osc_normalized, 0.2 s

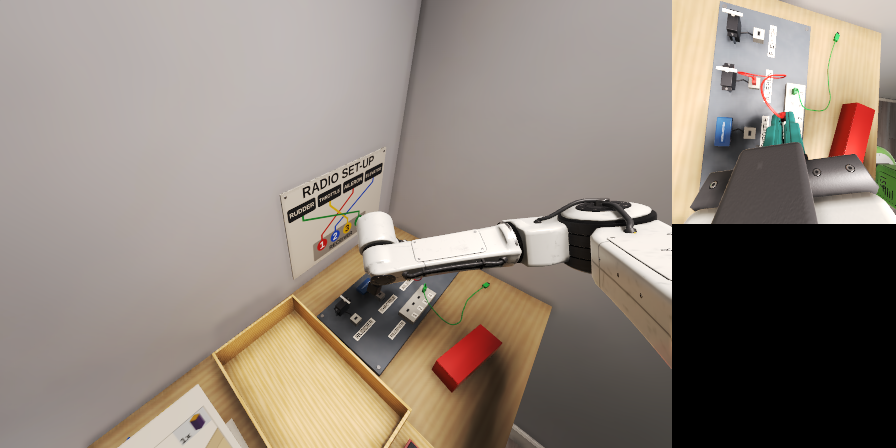R 695 -314 134, -14 -52 -84, -92 -26 31, 7. Base. Head -45 38. Camera 504 134 654, 56 -55 -61, -70 -71 0

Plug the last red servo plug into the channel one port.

[-0.150, 0.124, -0.105, 0.023, -0.315, -0.245, 1.00, 0.000, 0.000, 0.000, 0.000, 0.000]
